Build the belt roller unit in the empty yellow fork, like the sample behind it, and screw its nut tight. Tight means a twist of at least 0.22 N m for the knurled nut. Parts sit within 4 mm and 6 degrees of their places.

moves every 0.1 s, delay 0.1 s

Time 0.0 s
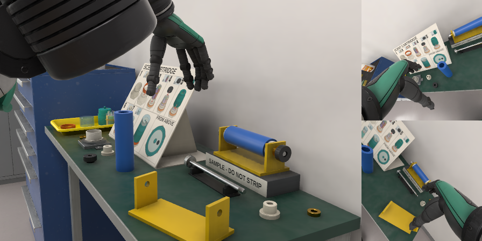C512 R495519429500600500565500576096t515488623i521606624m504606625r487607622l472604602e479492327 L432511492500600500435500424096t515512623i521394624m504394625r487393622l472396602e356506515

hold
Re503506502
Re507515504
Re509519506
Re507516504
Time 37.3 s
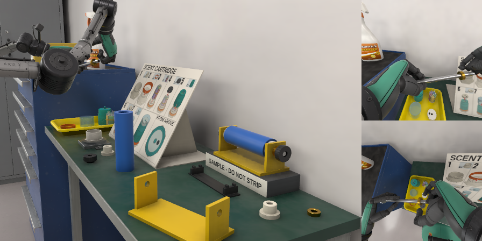C512 R419513600427557538568560542025t516519607i516574608m506543574r490541564l478539559e416519503 L400525622568569476445527421000t514461624i521448625m504448624r488453621l473443609e272524621

R503498495r500499501
R506496492r500499501
R510494487 Lt504490497l499500500
R514492482
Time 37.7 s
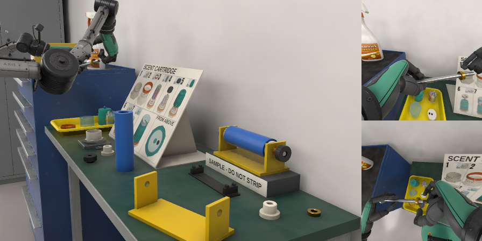C512 R421512598427557538568560542025t516519607i516574608m506543574r490541565l478539559e417519502 L400525622568569476445527421000t514461624i521448625m504448624r488453621l473443609e272524621

R518490474501501499500
R519489468502502498500
R520489459504503496500 L499499500498501500500
R519488452505504494500 L500499500495501499500
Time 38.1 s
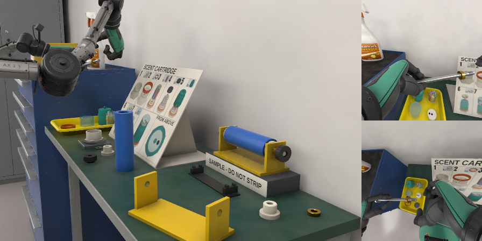C512 R427509589428557540570558541025t516519607i516574608m506543574r490540566l478539559e420519496 L400525622568569476445527421000t514461624i521448625m504448624r488453621l472443609e272524621

R519488446506505493500 L500499501492502499500
R517488443506505493500e509511450 L499499500489503499500
R517490442507505492500 L499499502487504499500
R517491442507505492500 L499499502487504499500
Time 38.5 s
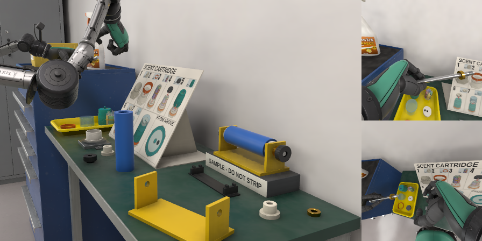C512 R437504566438560551579547540025t516519607i516574608m506543574r490540566l478539559e424525478 L400525622568565465442518420000t515461624i521448625m504448624r488453621l472443609e271524621

R517494442507505492500 L499499501490503499500
R517496442507506493500 L499499500493502500500
R517498442507506493500
R517500442508506493500
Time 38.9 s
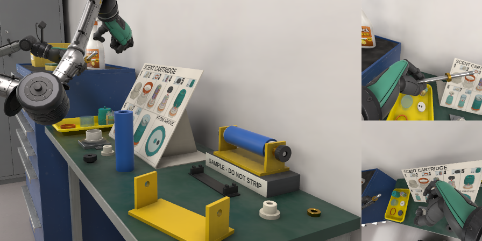C512 R444502543450560562587533537025t516519607i516574608m506543574r490540566l478539559e424530456 L400525622567559454439508421000t515461624i521448625m504448624r488453621l472443609e271525621

R516502442508505492500 L500499500
R516505444507505493500
R515511447507505493500e473528473
R515520450507505494500e471539487
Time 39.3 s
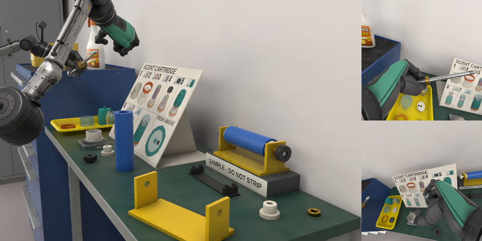C512 R452503520462557572592520533025t516519607i516574608m506543574r490540566l478539559e415536435 L400525622567559454439508421000t515461624i521448625m504448624r488453621l472443609e271525621

R514530454506504495500
R513537457506504495500
R512543461505504495500
R510548466504504496500
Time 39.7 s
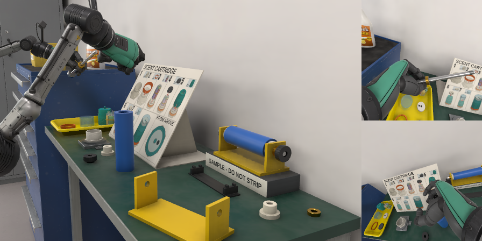C512 R458515502471553580595509528025t516519607i516574608m506543574r490540566l478539559e402552432 L400525622567559454439508421000t515461624i521448625m504448624r488453621l472443609e271525621

R508552472503503497500
R507555477503502498500
R506557480503502498500
R505556482503502498500
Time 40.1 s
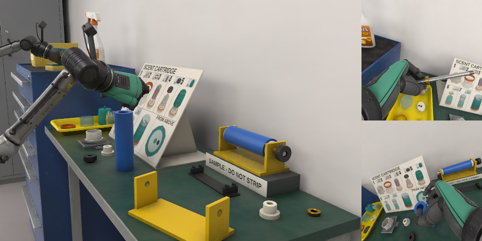C512 R461536491477550584597504525025t516519607i516574608m506543574r490540566l478539559e387566434 L400525622567559454439508421000t515461624i521448625m504448624r488453621l472443609e271525621

R504551484
R504543486502501499500
R503531490501501499500
R501520493501501499500
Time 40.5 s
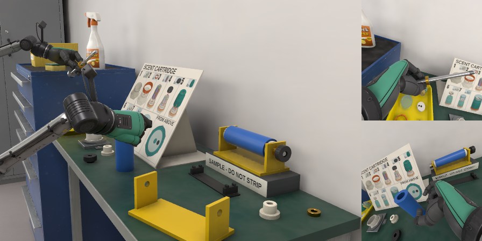C512 R464556485480547586597501523025t516519607i516574608m506543574r490540566l478539559e376573437 L400525622567559454439508421000t515461624i521448625m504448624r488453621l472443609e271525621

R500508497
R500503499
hold
hold
hold
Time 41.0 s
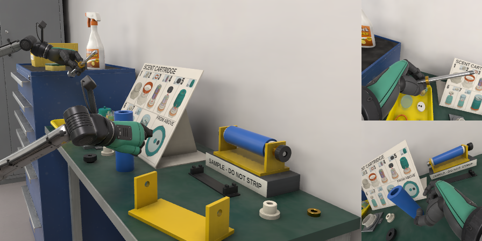C512 R464559484480547586598500522025t516519607i516574608m506543574r490540566l478539559e373574438 L400525622567559454439508421000t515461624i521448625m504448624r488453621l472443609e271525621

Rt500500501i500501502m500500501
Rt501495508i500508510m499501512r500500503l501500501
Rt503485515i501519516m498510532r499502527l501498515
Rt498475516i503525514m498539547r497527551l499509538
R500500499t498474509i504519507m498559539r494557551l494540547
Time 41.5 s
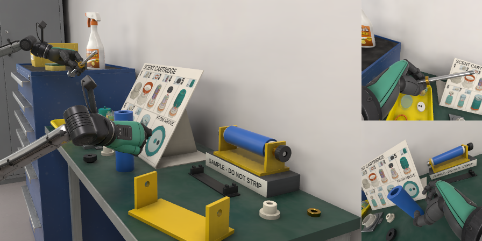C512 R464559484480547586597500522035t517514615i516583618m506544587r490539572l479538562e373574438 L400525622567559454439508421000t515461624i521448625m504448624r488453621l472443609e271525621

Rt498484502i504509501m499553519r499559530l490562530 Li500507497
Rt499493498i502505499m500529503r500543506l494556506
Rt500497499m501510499r502516498l499527495
Rr500508498l501511495
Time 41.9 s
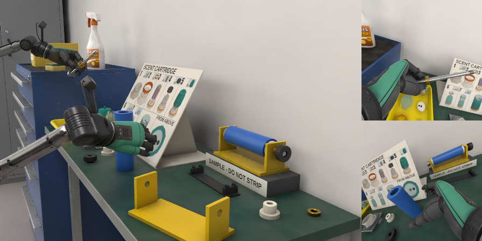C512 R464559484480547586597500522096t516490624i521604625m503604626r487602623l471598606e373574438 L400525622567559454439508421000t515461624i521448625m504448624r488453621l472443609e271525621

hold
Rm500501500r500503500
R499500502t500511501i500495501m500494500r500493500l500495503
R498502505t500516501i500489501m500489500r500487500l500490505
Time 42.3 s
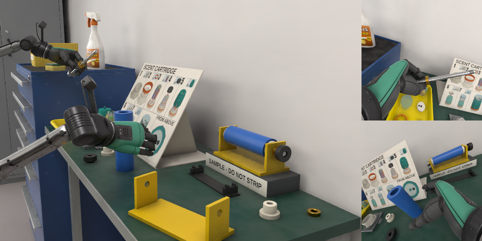C512 R464559484480547586598500522096t515487623i521606624m504606625r487607621l472603603e373574438 L400525622567559454439508421000t515460624i521448625m504448624r488453621l472443609e271525621

R497504510t499516501i500488501m500488500l500490505
R496506514t499507500i500488500m500488500r500488500l500493503
R495507517t500502500i500498500m500495500r500495500l500498501
R495507518t500510500i500497500r500495500l501498501
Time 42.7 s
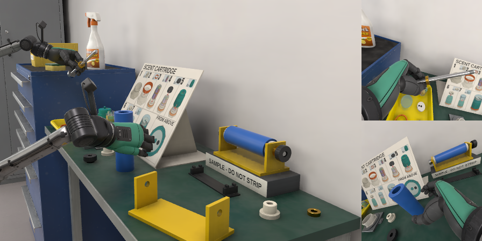C512 R463561488480547586597500522074t515504624i521593625m504593625r487593621l472592608e372575439 L400525622567559454439508421000t515460624i521448625m504448624r488453621l472443609e271525621

R495507517t500503500i500498500m500498500l501498501
R496505515t500502500i500496500m500496500r500497500
R496504513t500501500i500499500m500499500
R497503511499500500500t501512500i500495501m500497500
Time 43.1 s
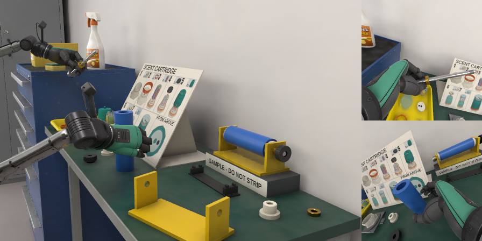C512 R461564495480547586597500522066t515508624i521589625m504589625r487588621l473589609e370576441 L400525622567559454439508421000t515460624i521448625m504448624r488453621l472443609e271525621

R498502509t500499500i500498500
R498501507
R499500505
hold
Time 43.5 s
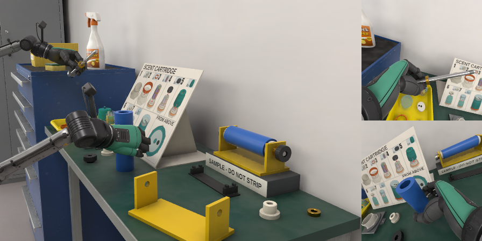C512 R460565499480548586597500522062t515509624i521586626m504586625r487587621l473588610e369577443 L400525622567559454439508421000t515460624i521448625m504448624r488453621l472443609e271525621

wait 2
Rt500505500i500496500m500495500r500495500l499498500
Rl499498500
Rt500505500i500495500m500495500r500495500l499499499
Rt500504500i500495500m500495500r500495500l500502499
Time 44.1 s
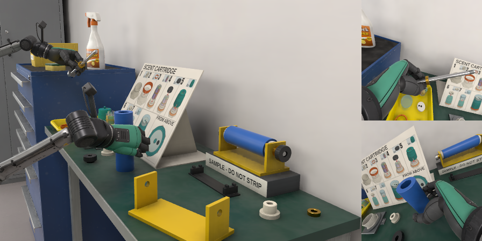C512 R460565499480548586597500522060t515509624i521585625m504584625r487584621l473585610e369577443 L400525622567559454439508421000t515460624i521448625m504448624r488453621l472443609e271525621

Rt500504500i500495500m500495500r500495500l499503498 Lt503492497l500501500
Rt500504500i500495500m500495500r500495500l499504498
Rt500504500i500495500m499495500r500495500l499508498
Rt500499500i500495500m499499500r500495500
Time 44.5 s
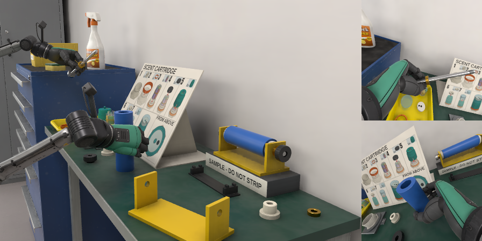C512 R460565499480548586597500522049t515515624i521578626m505578625r487578621l473582611e369577443 L400525622567559454439508421000t515461624i521448625m504448624r488453621l472443609e271525621

Ri500495500r500495500
R499500500t500501500i500499500m500499500r500501500
Rt501514498i500495499m500496499r500499500
Rt502526495i500490498m501493498r500498500l500499500
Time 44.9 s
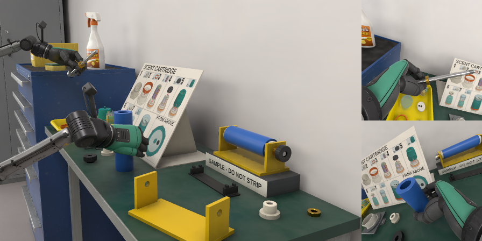C512 R460565499480548586597500522047t515513624i521574626m504576626r487573622l472590609e369577443 L400525622567559454439508421000t515461623i521448625m504448624r488453621l472443609e271525621

Rt502532492i500486496m501491497r500496499 Lt502491498l501501500
Ri500486497
R500498499t502530492i500484496m500490497r501495499l500498501
R500496499m500490498r501496499
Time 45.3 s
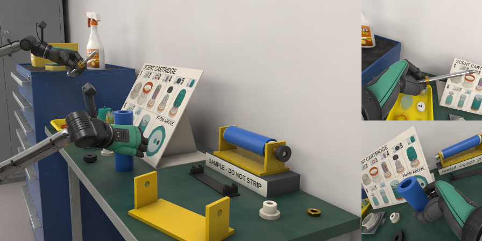C512 R460565500480548586597500522042t516517624i521573625m504575625r487574621l472589609e369577443 L400525622567559454439508421000t515461624i521448625m504448624r488453621l472444609e271525621

R500493501
R499489504l500501500
R498486510
R497484517
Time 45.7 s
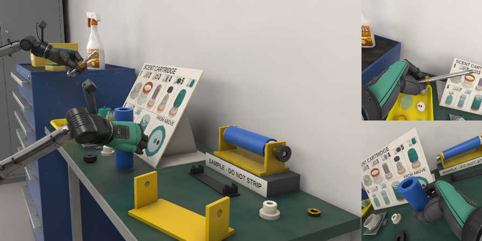C512 R460562501480548586597500522042t516518624i521573625m504575625r488574621l472588610e370577443 L400525622567559454439508421000t515461624i521448625m504448624r488453621l472444609e271525621

R495485527e506502511
R494487535
R493489538
R494490536
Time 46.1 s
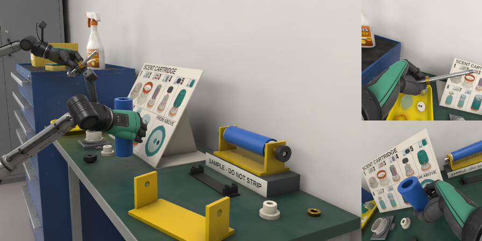C512 R458557512480548586597500522042t516518624i521573625m504575625r488574621l472588610e372577446 L400525622567559454439508421000t515461624i521448625m504448624r488453621l472444609e271525621

R495492528
R497494519
R498496510
R499497504 Lt503491497i499507498l499501500
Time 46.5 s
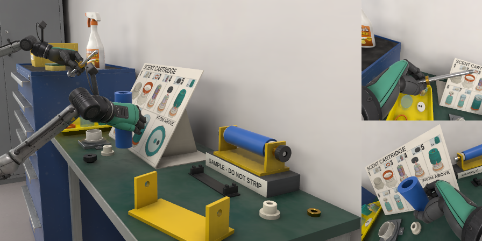C512 R457555523480548586597500522042t516518624i521573625m504575625r488574621l472588610e374578450 L400525622567559454439508421000t515461624i521448625m504448624r488453621l472444609e271525621

hold
hold
hold
hold
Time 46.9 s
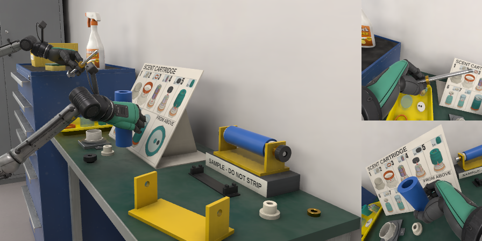C512 R457555524480548586597500522042t516518624i521573625m504575625r488574621l472588610e374578451 L400525622567559454439508421000t515460624i521447626m504448624r488453621l471445609e271525621

R496499502
R491498504
R485498507499500499500
R480497510498500499500
R477497512498500499500
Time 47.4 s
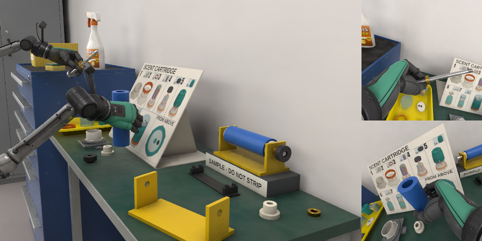C512 R453554525480548585597500522042t516518624i521573625m504575625r488574621l472588610e372578451 L400525622567559454439508421000t515460624i521447626m504448624r488453621l471445609e271525621

R476497512498500499500
R478498511498500499500
R482500510498500500500
R489502508 Li499509497l501501500
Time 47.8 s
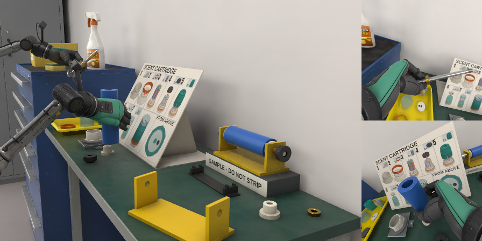C512 R444554530481551584598499522042t516518624i521573625m504575625r488574621l472588610e367579451 L400525622567559454439508421000t515460624i521447626m504448624r488453621l471445609e271525621

R495504507
R498505505500499500500t501530492
R499505504e500499494
R499505503e502498490
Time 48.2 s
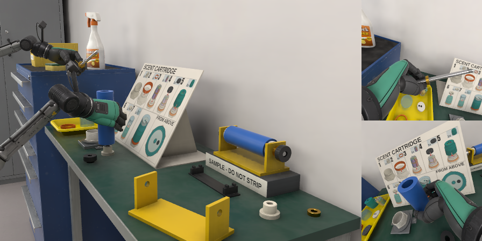C512 R441556533481552583598500522042t516518624i521573625m504575625r488574621l472588610e365580452 L400525622567559454439508421000t515461624i521448626m504448624r488453621l472445609e271525621

R500504502e502497490
R499503502e501499494
R499502503
R499504503
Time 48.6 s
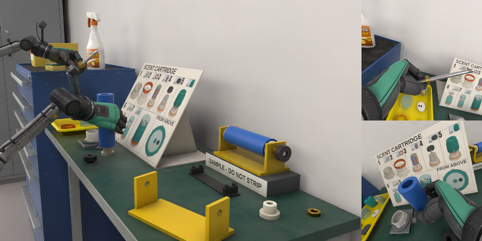C512 R441558534481552583597500523042t515518624i521573625m504575625r488574621l472588610e366579448 L400525622567559454439508421000t515461624i521448626m504448624r488453621l472445609e271524621

R500503503
R500502501
R499501501
R499500500
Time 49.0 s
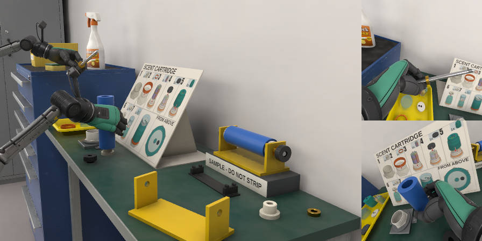C512 R441560536481552583597500523042t515518624i521573625m504575625r488574621l472588610e366579449 L400525622567559454439508421000t515461624i521448626m504448624r488453621l472445609e271525621

hold
hold
R500500499
R500502499
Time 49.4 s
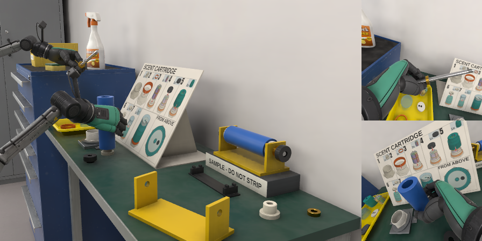C512 R441560536481552583597500523042t515518624i521573625m504575625r488574621l472588610e365579449 L400525622567559454439508421000t515461624i521448626m504448624r488453621l472445609e271525621

R499504499 Lt503490497i499508497l499501500
R499505500
R499504500
R500502500
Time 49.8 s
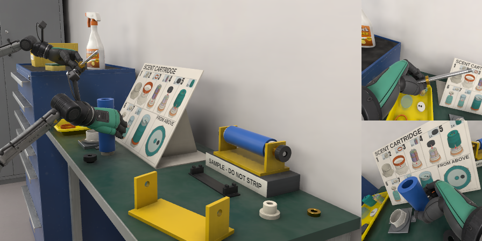C512 R441562536481552583597500523042t515518624i521573625m504575626r488574621l472588610e364580448 L400525622567559454439508421000t515461624i520448626m504448624r488453621l471446609e271525621

R500500499 Ll501501500
hold
hold
hold
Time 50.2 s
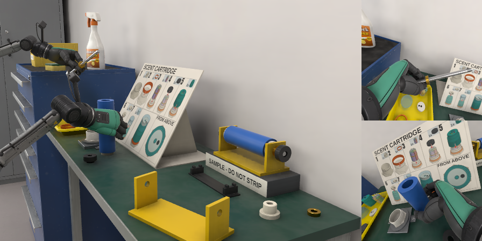C512 R441563536481552583597500523042t515518624i521573625m504575625r488574621l472588610e364580448 L400525622567559454439508421000t515461624i520448626m504448624r488453621l472447609e271525621

R499501500
R499502500
hold
hold
R500499501497500500500
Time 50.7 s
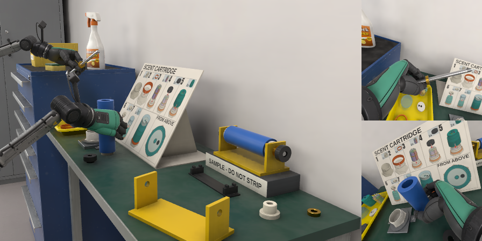C512 R441563536481552584597499523042t516518624i521573625m504575625r488574621l472588610e364580448 L400525622567559454439508421000t515461624i520448626m504448624r488453621l472447609e271525621

R499496502493500499500
R500494502489500498500
R502493499486500496500
R504493493484500496500
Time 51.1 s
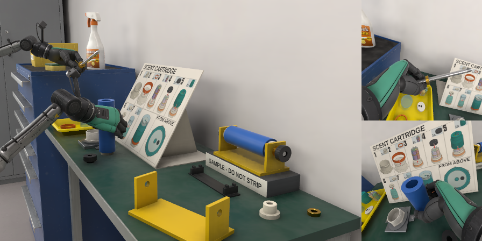C512 R441562536482561577597500523041t515518624i521572625m504575626r488574621l472588610e367579448 L400525622567559454439508421000t515461624i520448626m504448624r488453621l472447609e271525621

R505495487483500496500 Lt502490497l499500500
R507496482483500496500i499486497m501489497
R508498479483500496500
R509499478483500496500
